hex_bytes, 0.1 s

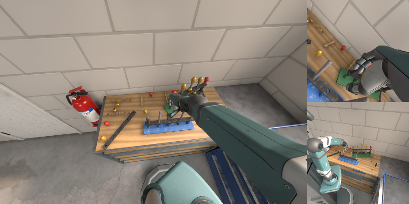R 106 480 305, 2 100 6, -21 -6 98, 36, tips 15 22 125, 24 72 125, 6 72 126. Base. Head 53 54. Camera 763, 0 81 58, 100 0 0

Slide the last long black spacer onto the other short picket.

6CA7FD83B80A82E8EEA04800800800800800800800800800800800800800800
